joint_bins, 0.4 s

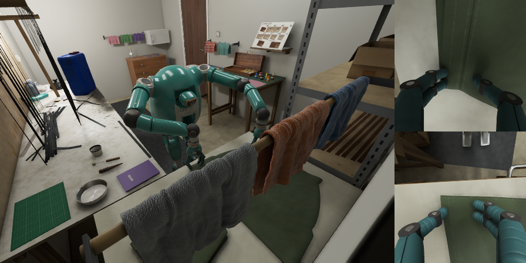R joints 76 53 -78 94 -98 77 148, 475 -189 839, 1 -1 -100, 0 100 -1, 44, tips 0 -31 146, 12 30 147, -12 30 146. L joints 82 39 -80 54 -90 76 -59, 591 217 839, 0 1 -100, 0 -100 -1, 45, tips 0 31 145, 12 -30 147, -12 -31 146. Torso joints 485. Base. Camera 1110 -586 1554, -70 47 -54, 58 81 -5

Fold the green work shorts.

128 128 128 128 128 128 128 51 128 139 125 128 120 127 128 120 127 128 128 128 127 128 127 128 48 128 116 125 128 137 126 128 136 126 128 128 128 128
